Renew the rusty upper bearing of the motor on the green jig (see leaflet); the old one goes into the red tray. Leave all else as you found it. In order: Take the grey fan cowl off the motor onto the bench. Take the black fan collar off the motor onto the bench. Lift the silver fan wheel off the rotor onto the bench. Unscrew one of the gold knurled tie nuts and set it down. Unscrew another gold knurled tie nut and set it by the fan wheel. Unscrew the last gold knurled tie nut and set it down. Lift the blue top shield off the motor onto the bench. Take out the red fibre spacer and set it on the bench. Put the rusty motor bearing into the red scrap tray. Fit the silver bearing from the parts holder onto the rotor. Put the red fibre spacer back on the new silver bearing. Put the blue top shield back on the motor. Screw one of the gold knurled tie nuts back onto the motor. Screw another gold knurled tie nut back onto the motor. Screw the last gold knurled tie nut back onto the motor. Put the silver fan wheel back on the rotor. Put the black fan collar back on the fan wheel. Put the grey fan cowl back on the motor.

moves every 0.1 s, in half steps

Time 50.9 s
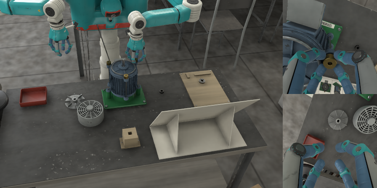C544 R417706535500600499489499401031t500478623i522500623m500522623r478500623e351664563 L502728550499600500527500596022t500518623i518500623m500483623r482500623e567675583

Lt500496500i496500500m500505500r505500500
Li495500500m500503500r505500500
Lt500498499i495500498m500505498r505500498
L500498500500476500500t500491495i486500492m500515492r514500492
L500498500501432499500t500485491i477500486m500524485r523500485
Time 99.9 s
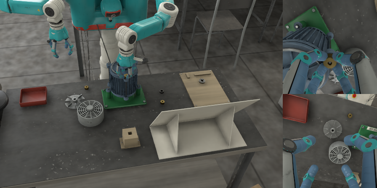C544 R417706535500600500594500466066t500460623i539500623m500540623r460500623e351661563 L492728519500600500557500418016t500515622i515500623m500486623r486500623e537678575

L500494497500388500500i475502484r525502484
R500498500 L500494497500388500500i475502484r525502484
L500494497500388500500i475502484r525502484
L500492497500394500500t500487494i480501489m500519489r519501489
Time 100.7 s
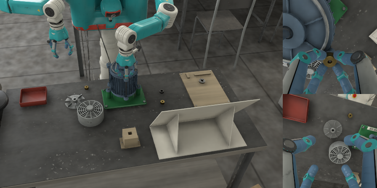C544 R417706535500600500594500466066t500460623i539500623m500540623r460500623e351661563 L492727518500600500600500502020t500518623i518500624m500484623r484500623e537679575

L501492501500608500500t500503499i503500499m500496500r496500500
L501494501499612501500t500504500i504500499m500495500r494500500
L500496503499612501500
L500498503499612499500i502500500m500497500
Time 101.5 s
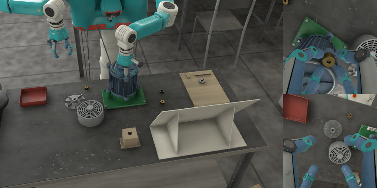C544 R417706535500600500594500466066t500460623i539500623m500540623r460500623e351661563 L492726518500600500494500400030t500522623i522500623m500479623r478500623e537677575

L500496503500612500500
L499496501500610500500
L500498503499610501500
L500498503499612501500
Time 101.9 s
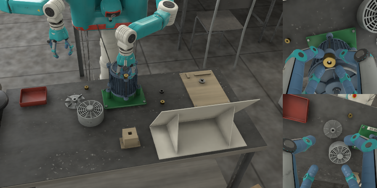C544 R417706535500600500594500466066t500460623i539500623m500540623r460500623e351661563 L492726518500600500423500437030t500522623i522500623m500478623r478500623e538676575

L501498501500612500500
L500496500500612500500
L499496501500612500500
L500496503499612501500
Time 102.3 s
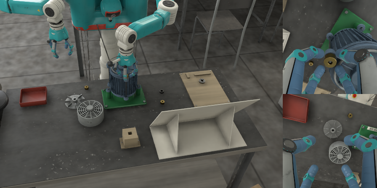C544 R417706535500600500594500466066t500460623i539500623m500540623r460500623e351661563 L492726518500600500401500515030t500522623i522500623m500478623r478500623e537675574

L500496503499612501500
L500498503500612500500
L500498503500612500500
L500498503500612500500
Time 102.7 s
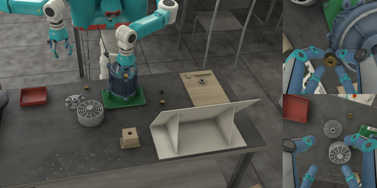C544 R417706535500600500594500466066t500460623i539500623m500540623r460500623e351661563 L492726518500600500445500583030t500522623i522500623m500478623r478500623e538674574

L501496501500612500500
L499496501499610501500
L499498501499610501500
L500500503499604499500t500497500i497500500m500503500r504500500
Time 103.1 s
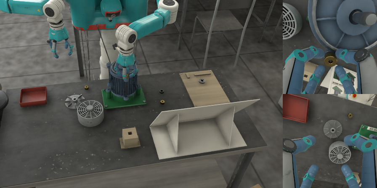C544 R417706535500600500594500466066t500460623i539500623m500540623r460500623e351661563 L492726518499600500523500597030t500522623i522500623m500478623r478500623e538673574

L500500503499568499500t500496500i496500500m500504500r505500500
L499500501500528500500t500496500i496500500
Lt500496500i496500500m500504500r505500500
L500500503t500496500i496500500m500504500r505500500
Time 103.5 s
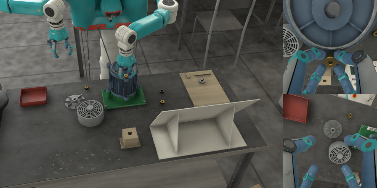C544 R417706535500600500594500466066t500460623i539500623m500540623r460500623e351661563 L492727518500600500552500585023t500518623i518500623m500482623r483500623e538673574

Lt500499500i496500500m500504500r505500500
Lt500501500i495500500m500504500r500500499
L499498501500492500500t500496498i494500497m500506497r507500496e497510500
L499498501500454500500t500488495i485500492m500515492r517500491
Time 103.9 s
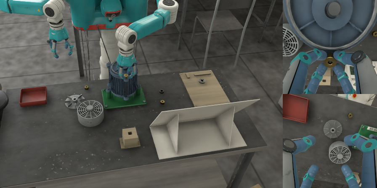C544 R417706535500600500594500466066t500460623i539500623m500540623r460500623e351661563 L492727518500600500550500586020t500518623i516500624m500485623r484500623e538674574

L500498503500412500500t500486493i483500490m500517490r520500489
L500496503500392500500
L499496501500388500500
L499496501500388500500t500488494
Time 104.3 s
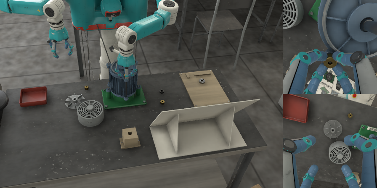C544 R417706535500600500594500466066t500460623i539500623m500540623r460500623e351661563 L492727518500600500480500598017t500516623i515500622m500486622r485500623e538675575

L499496501500388500500
L499496501500386500500
L499496501500386500500t500487493i483500490m500517490r520500489
L499496501500388500500t500486492i480500488m500520488r522500487
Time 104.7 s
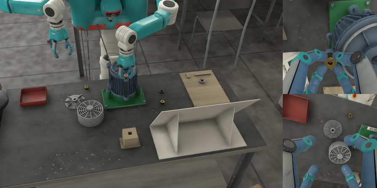C544 R417706535500600500594500466066t500460623i539500623m500540623r460500623e351661563 L492727518500600500414500551017t500515623i515500622m500486622r485500623e538675575

L499496501500388500500t500484491i478500486m500522486r524500485
L499496501500388500500t500483490m500523485r525500484
L499496501500388500500i478501486e499506499
L497496500500388500500
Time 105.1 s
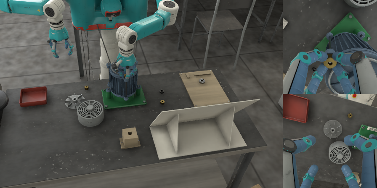C544 R417706535500600500594500466066t500460623i539500623m500540623r460500623e351662563 L492727519500600500404500470016t500515622i515500622m500486622r485500623e538676575

L497494500500388500500
L497494500499388499500
L499496499499388499500
L499496499500388500500e496512501
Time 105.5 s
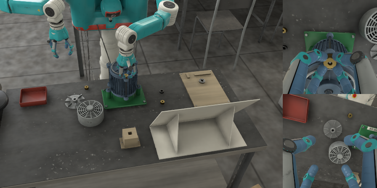C544 R417706535500600500594500466066t500460623i539500623m500540623r460500623e351662563 L492727519500600500457500409016t500515622i515500622m500486622r485500623e538676575

L499494499500388500500
L499494499500386500500
L499496499499386499500
L500494500499388499500
